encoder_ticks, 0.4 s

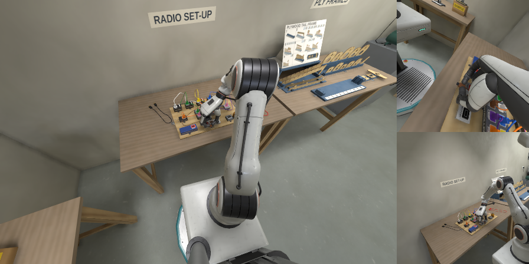R joints 20 35 95 -123 -95 85, 514 -71 35, -21 -3 -98, -10 100 -1, 0, tips 24 52 154, 26 82 156, 9 64 89, -15 61 79, -31 60 72. Torso joints 508. Base. Camera 12 138 715, 57 -14 -81, -25 -97 0
2273,2444,3124,648,962,3017,0,24,52,154,26,82,156,9,64,89,-15,61,79,-31,60,72,508,0,0,2048

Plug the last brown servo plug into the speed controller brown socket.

2272,2460,3126,641,985,2999,0,25,57,152,27,75,152,9,64,89,-15,61,79,-30,59,73,508,0,0,2048
